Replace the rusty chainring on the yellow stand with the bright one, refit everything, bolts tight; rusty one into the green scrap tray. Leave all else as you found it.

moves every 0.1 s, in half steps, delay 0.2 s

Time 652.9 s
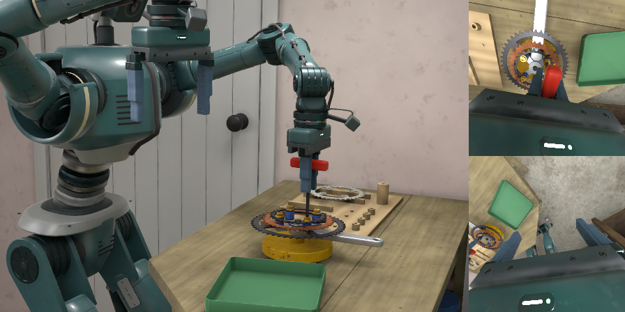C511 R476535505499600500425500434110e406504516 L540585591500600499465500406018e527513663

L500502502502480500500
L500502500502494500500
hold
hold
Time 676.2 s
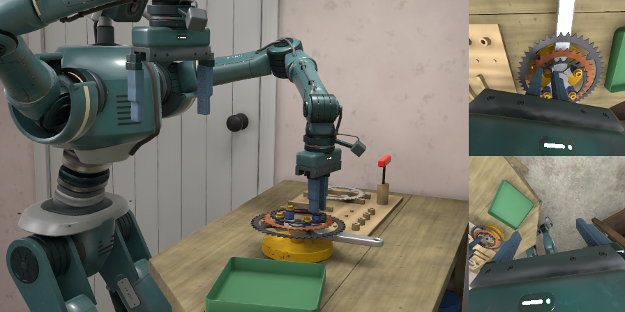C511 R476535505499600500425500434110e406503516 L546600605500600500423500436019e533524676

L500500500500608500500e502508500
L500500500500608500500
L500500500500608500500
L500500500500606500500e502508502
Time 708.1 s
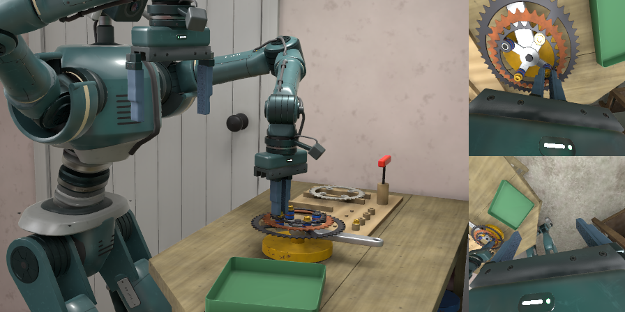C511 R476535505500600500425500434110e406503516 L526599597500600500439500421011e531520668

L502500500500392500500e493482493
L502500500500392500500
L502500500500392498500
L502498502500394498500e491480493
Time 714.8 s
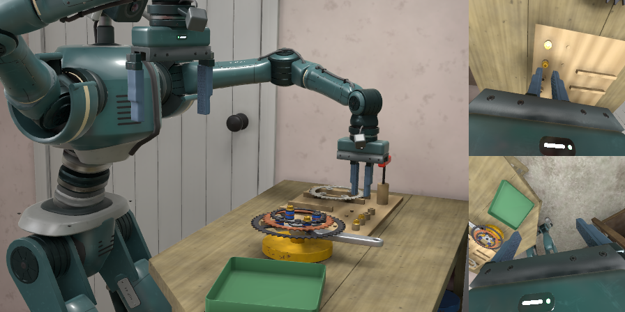C511 R476535505499600500425500434110e406503516 L575597641501600500417500556022e534528702

L435492455500596500500e502492486
L432498453500600502500e502494482
L430500452500602500500e503498478
L430502452500604500500e503500474
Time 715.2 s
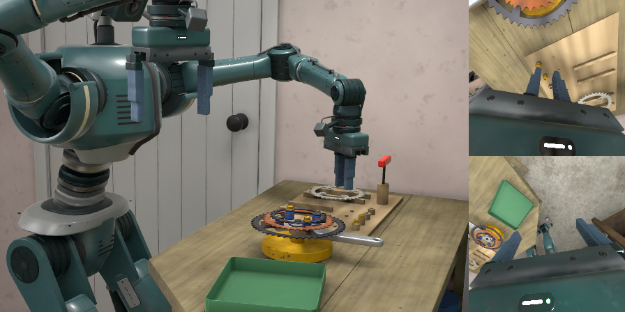C511 R476535505499600500425500434110e406503516 L561594632500600500473500596023e534527700

L432500453500602500500e504502470
L432500453500602502500e502500466
L432502453500600502500e503504462
L435500455500596500500e502500458
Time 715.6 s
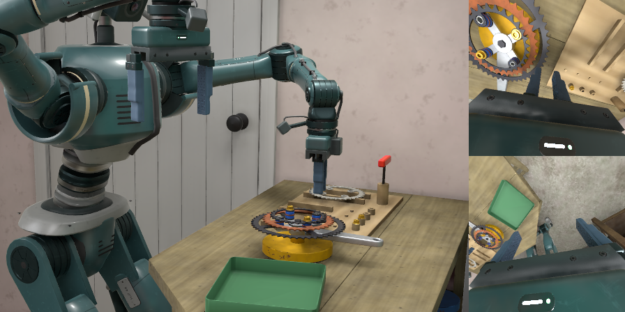C511 R476535505499600500425500434110e406503516 L546594621501600500549500587023e535527693

L446500463500580500500
L459502472500562500500
L474508482500538502500
L487514492500518502500
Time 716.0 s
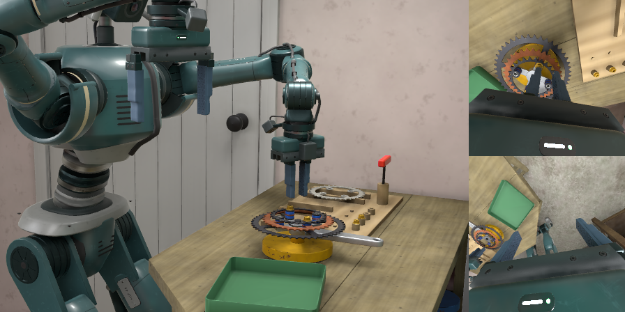C511 R476535505499600500425500434110e406503516 L534594612501600500590499543023e535527686

L496510497
hold
hold
L500508500500500500496
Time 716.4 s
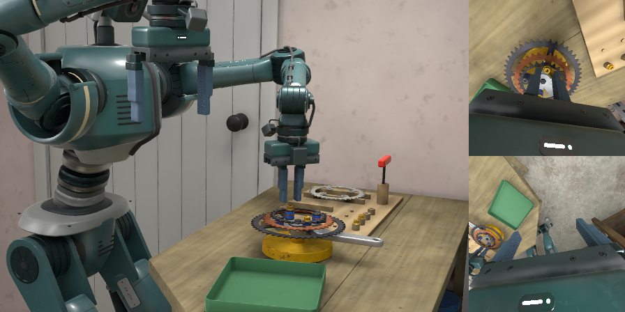C511 R476535505499600500425500434110e406503516 L532596611500600500594500535023e535528684

L500516500
L500520500
L502516500
L502510500
hold
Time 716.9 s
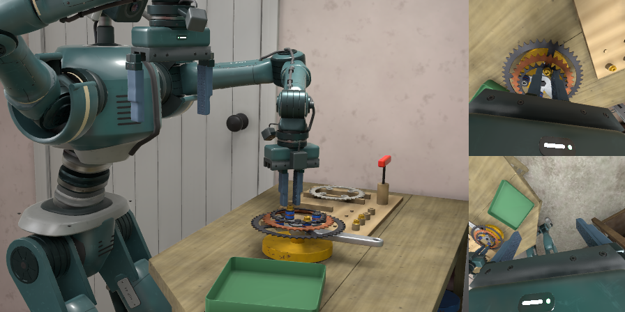C511 R476535505499600500425500434110e406503516 L532599611500600500594500535019e535530684

hold
L500500500500500500481
hold
hold
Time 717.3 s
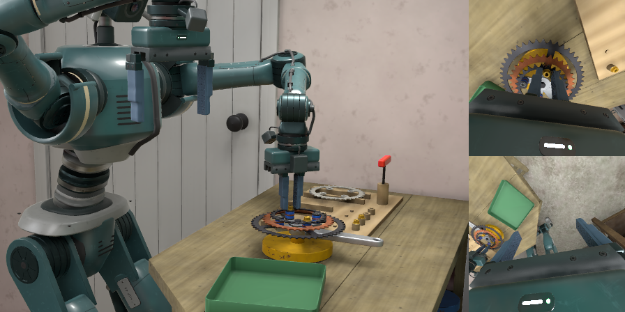C511 R476535505499600500425500434110e406503516 L533600611500600500594500535019e535531684

hold
L500500500500496500500
L500500500500482500500
L500500500500464500500e500494502
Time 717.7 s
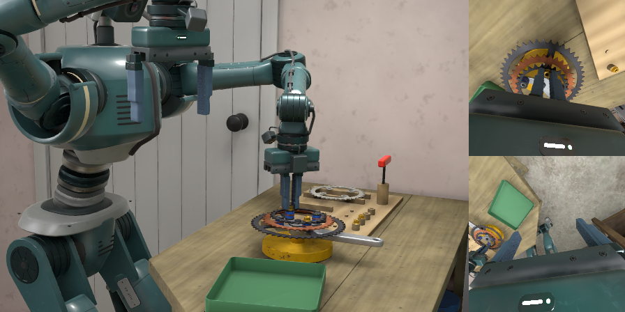C511 R476535505499600500425500434110e406503516 L533600611500600500593500536012e535531684

L500500500500436500500
L500500500500412500500
L500500500500400500500e498490498
L500500500500394500500
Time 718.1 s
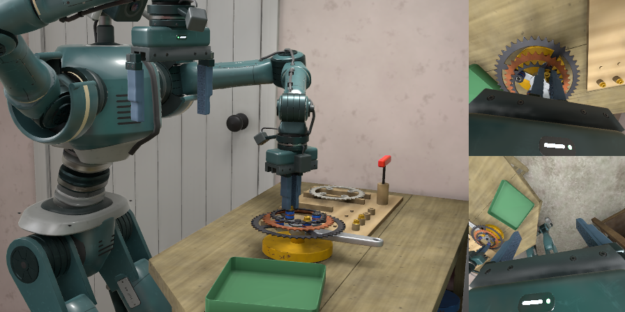C511 R476535505499600500425500434110e406503516 L533600611500600500568500574012e535530684

L500500500500392500500
L500500500500392500500e499490496
L500500500500394500500
L500500500500394500500
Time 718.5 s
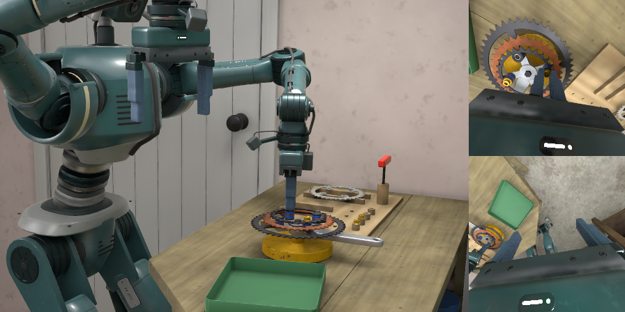C511 R476535505499600500425500434110e406503516 L533600611500600500503500600012e535529684

L500500500500392500500e499492496
L500500500500392500500
L500500500500392500500
L500500500502392500500e498492498
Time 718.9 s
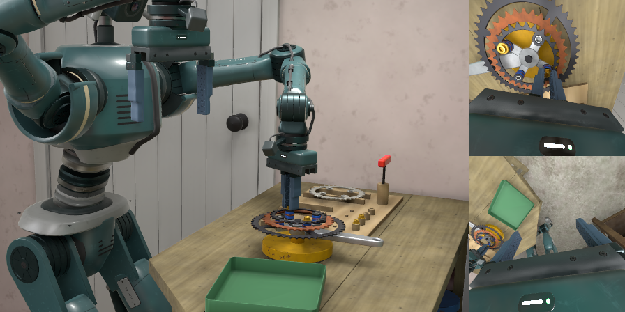C511 R476535505499600500425500434110e406503516 L533600611500600500423500564012e535526684

L500500500502394500500
L500500500500394500500e497486496
L500500500500392500500
L500500500500392500500
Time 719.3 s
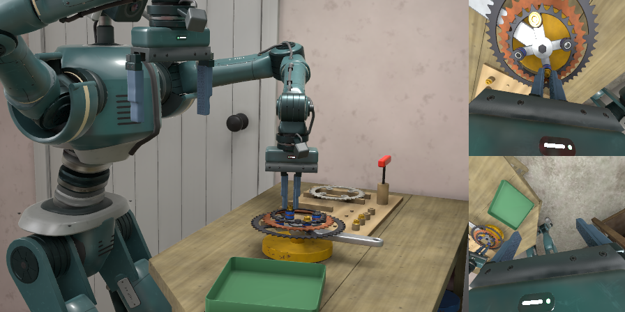C511 R476535505499600500425500434110e406503516 L532600611500600500401500488012e534524683

L500500500500392500500e498490498
L500500500500392500500
L502500500500392500500e497486496
L502500500500394500500
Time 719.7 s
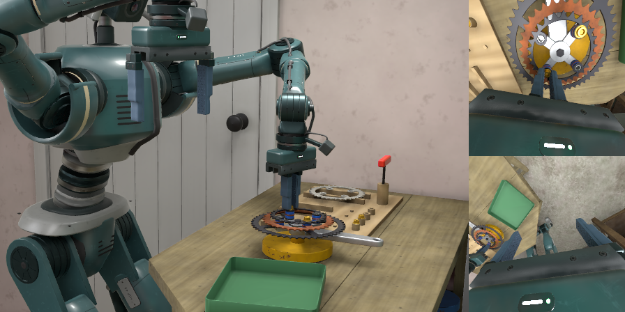C511 R476535505500600500425500433110e406503516 L532600611500600500441500419012e534522682

L502500500500394500500
L502500500500392500500e495484493
L502500500500392500500
L502500500500392500500
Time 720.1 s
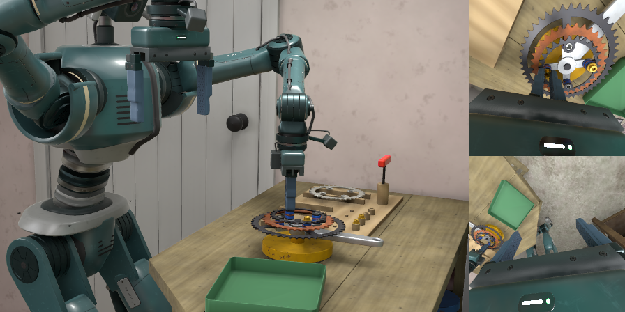C511 R476535505499600500425500434110e406503516 L532600611500600500518500402012e533519681

L502500500500394500500e495484493
L502500500500402500500
L502500500502426500500
L502500500502452500510
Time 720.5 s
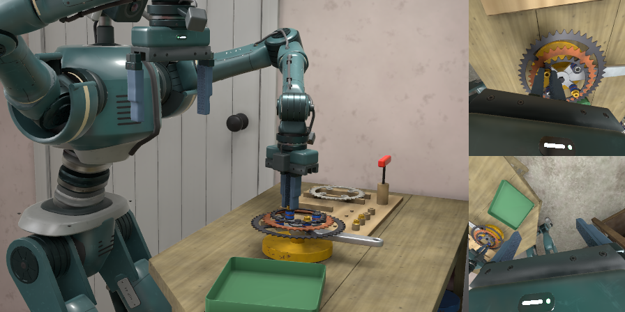C511 R476535505499600500425500434110e406503516 L532600611500600500583500444012e532516680

L502500500500476498507
L500500500500492500500
hold
L500500500500504500500
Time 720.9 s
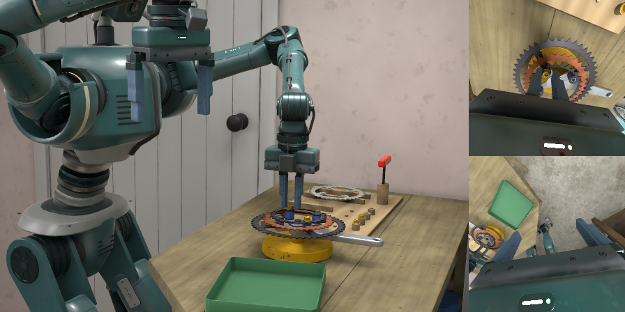C511 R476535505499600500425500434110e406503516 L533600611500600500593500464019e532515680

L500500500500516500500
L500500502500536500500
L500500500500564500500e502504502
L500500500500588500500
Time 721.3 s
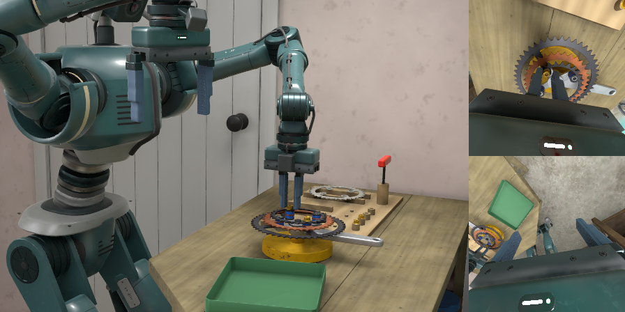C511 R476535505499600500425500434110e406503516 L533600611500600500588500452019e532516680

L500500500500602500500
L500500500500606500500e504512503
L500500500500608500500
L500500500500608500500
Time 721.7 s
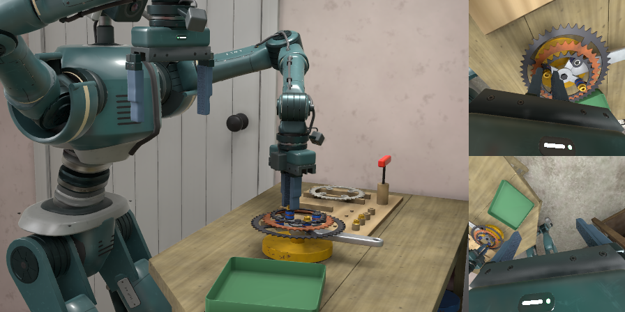C511 R476535505499600500425500434110e406503516 L533600611500600500533500406019e533519681

L500500500500606500500e504514503
L500500500500606500500
L500500500500608500500e502510500
L500500500500608500500
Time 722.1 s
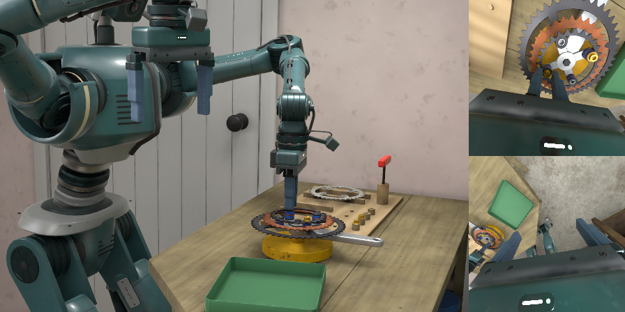C511 R476535505499600500425500434110e406503516 L533600611500600500454500411019e534522682

L500500500500608500500
L500500500500608500500e502508500
L500500500500606500500
L498500498500606500500
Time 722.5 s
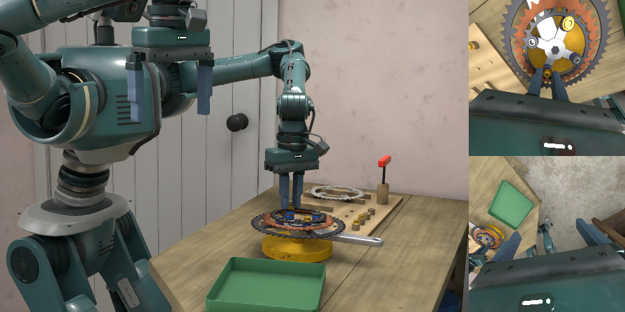C511 R476535505499600500425500433110e406503516 L533600611500600500404500473019e534524683

L500502500500608500500e502508502
L500500500500608500500
L500498500500606500500
L500500500500606500500e500504498
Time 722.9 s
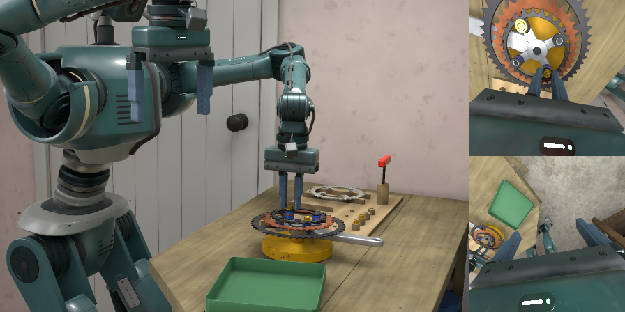C511 R476535505499600500425500434110e406503516 L533600611500600500414500552019e535526683

L500502500500608500500
L500500500500608500500
L500500500500608500500e501508504
L502500500500608500500
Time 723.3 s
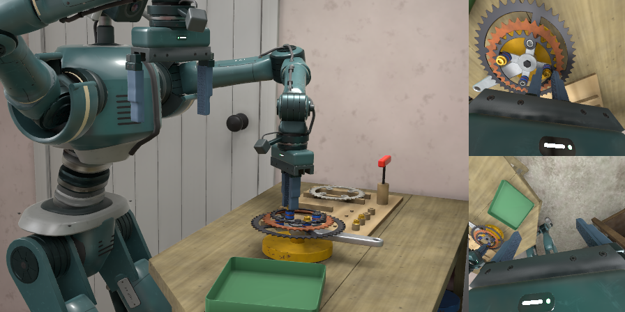C511 R476535505499600500425500434110e406503516 L532600611500600500479500598019e535528684

L500500500500606500500e500502500
L500500500500606500500
L500500500498606500500
L500500500498598500500e501506504
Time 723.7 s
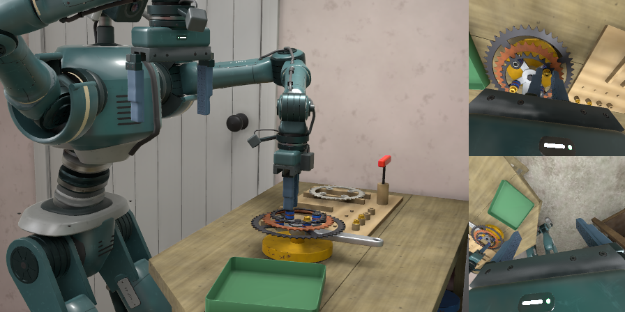C511 R476535505499600500425500434110e406503516 L533600611500600500557499583019e535529684

L500500500500574500500
L498500500500550500500
L500500500500524500500
hold
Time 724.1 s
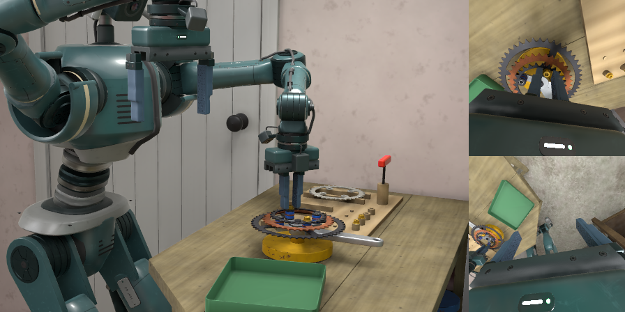C511 R476535505499600500425500434110e406503516 L532600611500600500592500538019e535530684

L500500500500500500500
hold
L500500500500502500500
L500500500500506500500
L500500500500508500500
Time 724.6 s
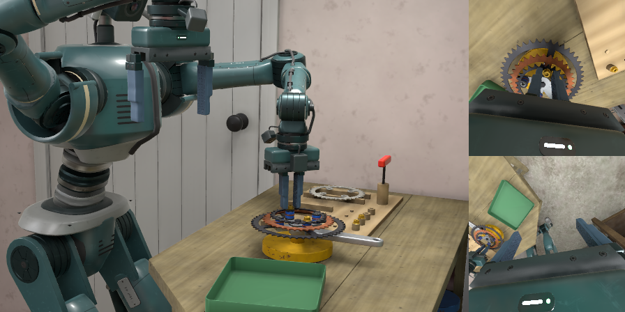C511 R476535505499600500425500434110e406503516 L533600611500600500594500535019e535531684

L500500500500510500500
L500500500500510500500
L500500500500508500500
hold
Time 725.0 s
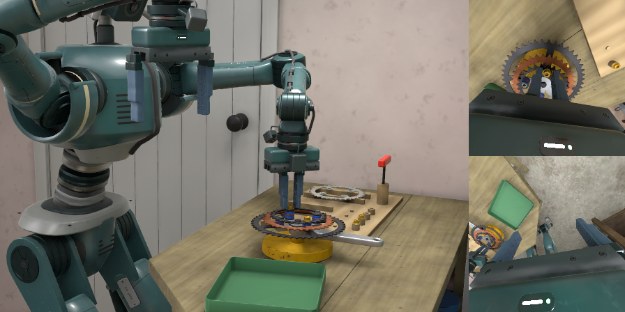C511 R476535505499600500425500434110e406503516 L533600611500600500596500528019e535531684

hold
L500500500500500500481
hold
hold
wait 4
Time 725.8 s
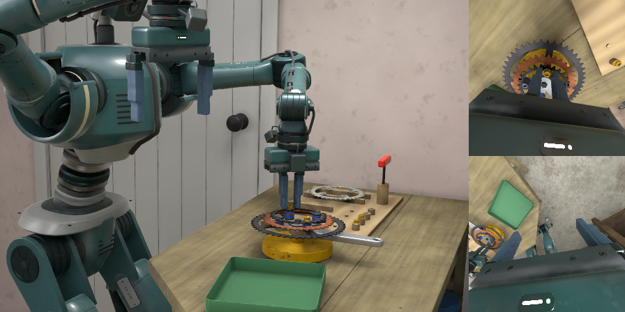C511 R476535505499600500425500434110e406503516 L533600611500600500596500526017e535531685

hold
L500500500500496500500
L500500500500482500500
L500500500500464500500e499492496
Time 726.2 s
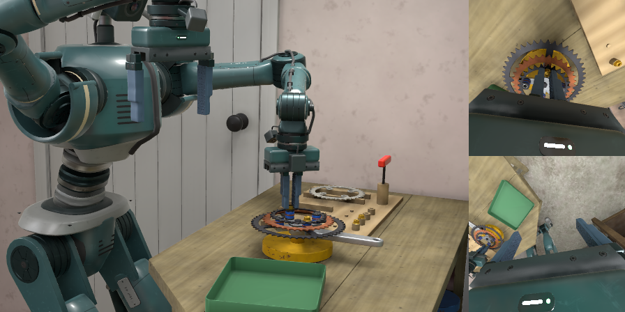C511 R476535505499600500425500434110e406503516 L533600611500600500596500528012e535531685

L500500500500436500500
L500500500500412500500
L500500500500398500500e499490496
L500500500500394500500
